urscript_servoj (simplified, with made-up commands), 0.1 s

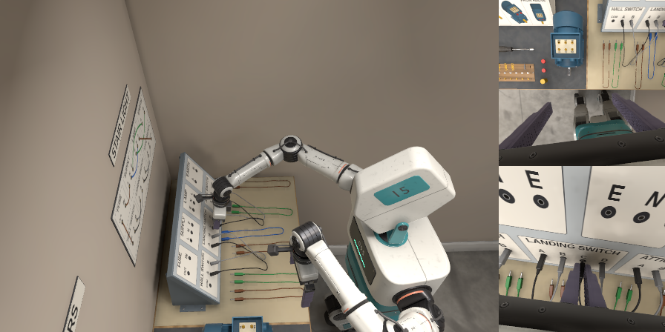R joints 90 51 -100 74 88 -72 33, 585 -376 909, 17 -2 -99, -15 -99 0, 10. L joints 139 23 -100 93 -45 98 -111, 365 75 1229, 0 0 -100, 0 -100 0, 128. Torso joints 388. Base. Camera 580 608 2427, -9 -64 -76, -99 17 -2
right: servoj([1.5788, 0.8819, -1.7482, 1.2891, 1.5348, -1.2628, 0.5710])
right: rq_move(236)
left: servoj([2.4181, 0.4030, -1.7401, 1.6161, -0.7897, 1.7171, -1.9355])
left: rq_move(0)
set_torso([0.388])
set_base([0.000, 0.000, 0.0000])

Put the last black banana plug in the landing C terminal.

right: servoj([1.5556, 0.8575, -1.7459, 1.2446, 1.5199, -1.2243, 0.5574])
right: rq_move(255)
left: servoj([2.4137, 0.3981, -1.7423, 1.6069, -0.7917, 1.7184, -1.9404])
set_base([0.000, 0.000, 0.0003])
